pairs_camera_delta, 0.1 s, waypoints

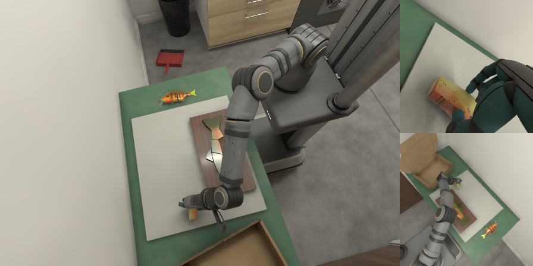R -23 261 758, 3 47 88, -99 -11 9, 18, tips 14 18 91, 14 59 92, 5 37 55. Base. Camera 838, -7 -39 -92

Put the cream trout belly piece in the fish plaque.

position x=+22 y=-49 z=-3 rotation rx=+2.1 ry=+12.4 rz=+28.3 grip=-14 thumb thumb_x=+0 thumb_y=+5 thumb_z=-2 index index_x=+1 index_y=-7 index_z=-2 middle middle_x=+0 middle_y=+1 middle_z=-3 | base forward=+0 left=-1 turn_left=+0.0
